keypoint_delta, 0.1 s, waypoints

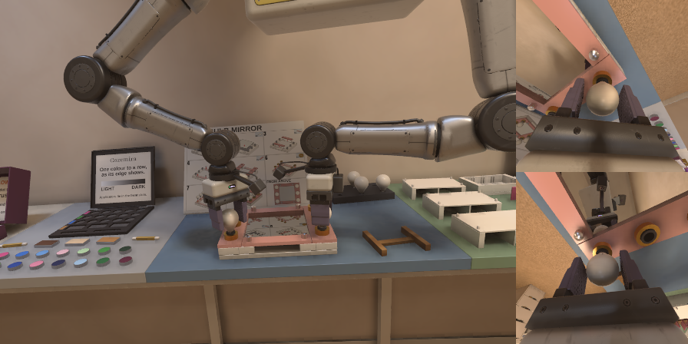R 126 275 667, 0 100 0, 30 0 95, 54. L -90 277 679, 0 100 -1, -79 0 -62, 54. Base. Camera 361, -2 24 97, 100 8 0

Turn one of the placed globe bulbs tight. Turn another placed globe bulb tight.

R500500501536500499463500503 L500499500528501478472501522 B500500500
